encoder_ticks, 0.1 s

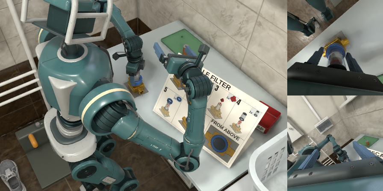R joints 45 35 15 130 -67 84 18, 324 -160 448, 21 97 -12, 91 -24 -33, 110. L joints 84 37 -97 128 -101 84 -134, 319 99 73, 2 0 -100, 73 68 1, 72. Torso joints 427. Base. Camera -161 -798 1134, 33 56 -76, 87 -50 0
2559,2449,2220,3525,1290,3006,2247,110,3008,2468,939,3509,897,3005,518,72,427,0,0,2048

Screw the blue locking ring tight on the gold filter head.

2558,2449,2220,3524,1290,3006,2247,110,2984,2470,962,3508,888,3023,837,72,427,0,0,2048
